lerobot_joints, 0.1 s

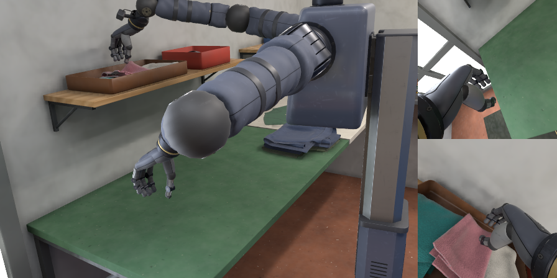R joints 100 17 -88 50 61 -67 47, 788 -158 481, 17 -3 -99, 97 -16 17, 33, tips 15 23 124, 21 71 125, 4 71 125, -12 71 122, -28 73 110. L joints 50 79 -80 137 29 -57 66, 399 262 213, 0 0 -100, -99 15 0, 37, tips 15 -21 124, 21 -73 125, 4 -73 125, -13 -73 122, -27 -75 109. Torso joints 843. Base. Camera -109 1018 647, 41 -85 -32, -91 -42 -5
{"right_j1.pos": 100.3, "right_j2.pos": 16.9, "right_j3.pos": -87.5, "right_j4.pos": 49.8, "right_j5.pos": 61.2, "right_j6.pos": -66.6, "right_j7.pos": 46.9, "right_grip.pos": 34, "right_thumb_x.pos": 15.1, "right_thumb_y.pos": 23.1, "right_thumb_z.pos": 123.9, "right_index_x.pos": 21.1, "right_index_y.pos": 71.0, "right_index_z.pos": 125.3, "right_middle_x.pos": 4.3, "right_middle_y.pos": 70.7, "right_middle_z.pos": 124.8, "right_ring_x.pos": -12.4, "right_ring_y.pos": 71.2, "right_ring_z.pos": 121.9, "right_little_x.pos": -27.5, "right_little_y.pos": 73.2, "right_little_z.pos": 109.5, "left_j1.pos": 50.4, "left_j2.pos": 78.9, "left_j3.pos": -79.5, "left_j4.pos": 137.0, "left_j5.pos": 29.4, "left_j6.pos": -56.5, "left_j7.pos": 66.0, "left_grip.pos": 39, "left_thumb_x.pos": 14.9, "left_thumb_y.pos": -20.8, "left_thumb_z.pos": 124.0, "left_index_x.pos": 20.8, "left_index_y.pos": -73.2, "left_index_z.pos": 125.0, "left_middle_x.pos": 3.9, "left_middle_y.pos": -72.9, "left_middle_z.pos": 125.3, "left_ring_x.pos": -12.5, "left_ring_y.pos": -73.3, "left_ring_z.pos": 121.6, "left_little_x.pos": -27.3, "left_little_y.pos": -75.3, "left_little_z.pos": 109.3, "t1.pos": 843.4, "forward.pos": 0.0, "left.pos": 0.0, "turn_left.pos": 0.0}

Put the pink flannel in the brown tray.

{"right_j1.pos": 100.6, "right_j2.pos": 16.9, "right_j3.pos": -87.3, "right_j4.pos": 49.8, "right_j5.pos": 61.4, "right_j6.pos": -67.0, "right_j7.pos": 46.7, "right_grip.pos": 36, "right_thumb_x.pos": 15.2, "right_thumb_y.pos": 22.2, "right_thumb_z.pos": 124.1, "right_index_x.pos": 21.1, "right_index_y.pos": 71.9, "right_index_z.pos": 124.9, "right_middle_x.pos": 4.3, "right_middle_y.pos": 71.5, "right_middle_z.pos": 124.9, "right_ring_x.pos": -12.3, "right_ring_y.pos": 71.9, "right_ring_z.pos": 121.9, "right_little_x.pos": -27.5, "right_little_y.pos": 74.0, "right_little_z.pos": 109.5, "left_j1.pos": 50.4, "left_j2.pos": 78.9, "left_j3.pos": -79.5, "left_j4.pos": 136.9, "left_j5.pos": 29.4, "left_j6.pos": -56.5, "left_j7.pos": 65.9, "left_grip.pos": 39, "left_thumb_x.pos": 15.0, "left_thumb_y.pos": -20.6, "left_thumb_z.pos": 124.0, "left_index_x.pos": 20.7, "left_index_y.pos": -73.3, "left_index_z.pos": 125.0, "left_middle_x.pos": 3.9, "left_middle_y.pos": -73.0, "left_middle_z.pos": 125.2, "left_ring_x.pos": -12.5, "left_ring_y.pos": -73.2, "left_ring_z.pos": 121.6, "left_little_x.pos": -27.4, "left_little_y.pos": -75.5, "left_little_z.pos": 109.3, "t1.pos": 843.4, "forward.pos": 0.0, "left.pos": 0.0, "turn_left.pos": 0.0}
